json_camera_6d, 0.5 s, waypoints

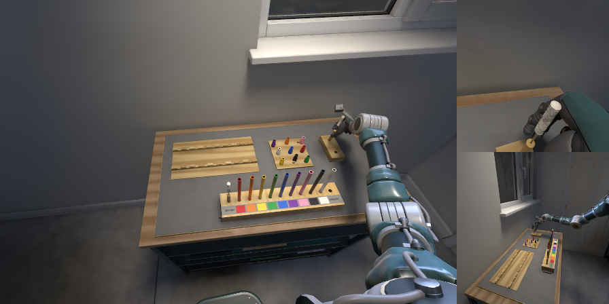R 443 -85 851, -21 40 89, 57 -69 44, 26, tips 14 26 124, 23 67 126, 6 67 125, -10 40 66, -21 39 60. Base. Head -10 52. Camera 716, 0 -61 -79
{"arm": {"position": [0.443, -0.085, 0.851], "rotation": [-0.792, -0.605, 0.083, 0.574, -0.691, 0.440], "gripper": 0.026, "thumb": [0.014, 0.026, 0.124], "index": [0.023, 0.067, 0.126], "middle": [0.006, 0.067, 0.125], "ring": [-0.010, 0.040, 0.066], "little": [-0.021, 0.039, 0.060]}, "base": [0.000, 0.000, 0.000], "head": [-0.176, 0.908]}

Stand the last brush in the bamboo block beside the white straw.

{"arm": {"position": [0.443, -0.084, 0.851], "rotation": [-0.792, -0.605, 0.084, 0.574, -0.690, 0.441], "gripper": 0.014, "thumb": [0.015, 0.031, 0.124], "index": [0.024, 0.059, 0.125], "middle": [0.006, 0.061, 0.125], "ring": [-0.010, 0.040, 0.065], "little": [-0.022, 0.040, 0.059]}, "base": [0.000, 0.000, 0.000], "head": [-0.175, 0.908]}
